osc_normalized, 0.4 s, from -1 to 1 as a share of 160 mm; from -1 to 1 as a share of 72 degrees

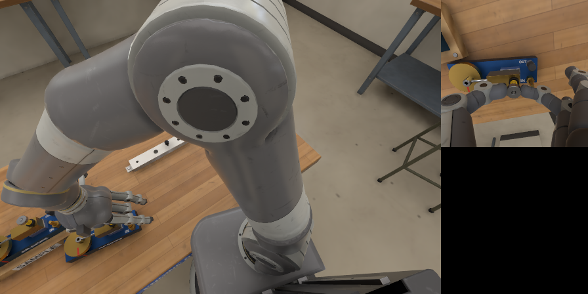R 236 395 95, 0 0 -100, 4 -100 0, 18, tips 0 -23 158, 30 95 176, 0 18 160, -30 103 173. Base. Camera 6 137 720, 51 -15 -85, -28 -96 0

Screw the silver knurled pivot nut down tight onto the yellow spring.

[0.001, 0.000, 0.002, 0.000, 0.000, 0.102, 0.80, 0.000, -0.027, 0.013, 0.000, 0.000, 0.000, 0.000, 0.041, 0.021, 0.000, -0.027, 0.020, 0.000, 0.000, 0.000]
